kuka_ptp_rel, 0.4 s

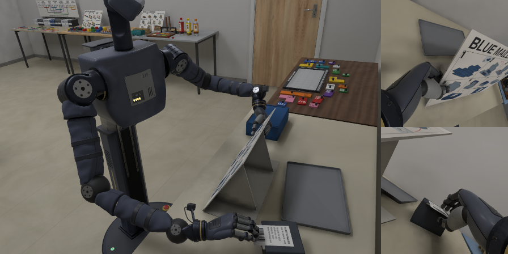R joints 24 17 -32 65 -28 23 53, 667 -70 821, 65 51 -56, 44 34 83, 25, tips 15 27 124, 21 67 126, 4 67 125, -12 67 121, -28 70 110. L joints -22 52 21 102 98 -65 36, 408 362 876, -4 -90 -43, -84 -20 50, 0, tips 16 -40 124, 21 -52 125, 4 -53 125, -12 -53 121, -27 -51 109. Torso joints 699. Base. Camera 990 -619 1543, -62 62 -48, 73 68 -6

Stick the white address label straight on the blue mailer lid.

R: PTP_REL {A1 0.84, A2 -0.78, A3 -0.11, A4 -1.33, A5 -0.06, A6 0.20, A7 -0.24}
R: GRIP(23.4)
R: SET_thumb({thumb_x 0.0, thumb_y 1.5, thumb_z -0.6})
R: SET_index({index_x 0.1, index_y -2.4, index_z -0.2})
R: SET_middle({middle_x 0.0, middle_y -2.6, middle_z 0.0})
R: SET_ring({ring_x 0.0, ring_y -2.0, ring_z 0.0})
R: SET_little({little_x 0.0, little_y -2.4, little_z 0.0})
L: PTP_REL {A1 0.06, A2 0.01, A3 -0.05, A4 -0.07, A5 0.01, A6 -0.01, A7 -0.03}
L: GRIP(0.2)
